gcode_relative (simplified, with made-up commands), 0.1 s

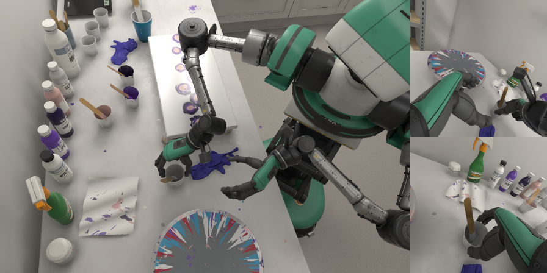R 509 -331 60, 23 15 -96, 53 -85 -1, 56, tips 16 10 125, 24 82 126, 6 80 125, -10 42 58, -22 41 53. L 460 -173 156, 29 -84 -46, -94 -34 2, 83, tips 15 2 124, 21 -96 125, 5 -96 125, -7 -97 122, -27 -94 107. Camera 803 -99 901, -47 -23 -85, -54 84 7

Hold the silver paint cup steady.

T1 G91 G1 X0.0 Y0.0 Z0.0 A0.0 B0.0 C0.0 S74.5
T1 M100 (index) 0.0 1.5 0.0
T1 M100 (middle) 0.0 2.2 0.0
T1 M100 (ring) 0.0 1.0 2.0
T1 M100 (little) 0.0 -1.0 1.0
T2 G91 G1 X0.0 Y0.0 Z0.0 A0.0 B0.0 C0.0 S83.2
